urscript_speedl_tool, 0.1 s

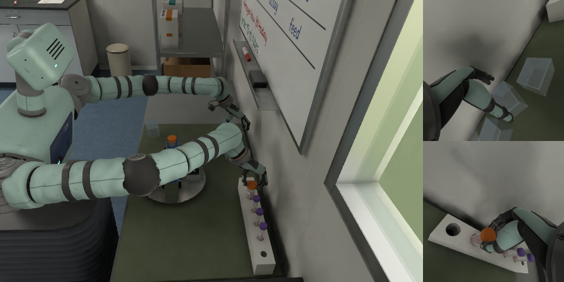R 161 675 658, 0 100 0, 98 0 -19, 29, tips 13 16 105, 18 59 106, 4 56 106. L 132 713 1018, 0 100 0, -97 0 24, 80, tips 12 7 104, 18 -86 105, 3 -85 105. Base. Camera 801, 2 61 79, 100 -4 0

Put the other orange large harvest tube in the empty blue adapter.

speedl(in_tool([0.000, 0.000, 0.000, 0.00, 0.00, 0.00]), a=5) # right
rq_move(219) # right
set_thumb([0.001, 0.033, -0.006]) # right
set_index([0.004, -0.019, -0.002]) # right
set_middle([0.000, 0.000, 0.000]) # right
speedl(in_tool([0.000, 0.000, 0.000, 0.00, 0.00, 0.00]), a=5) # left
rq_move(4) # left
set_thumb([0.000, 0.000, 0.000]) # left
set_index([0.000, 0.000, 0.000]) # left
set_middle([0.000, 0.000, 0.000]) # left
set_base([0.000, 0.000, 0.00])
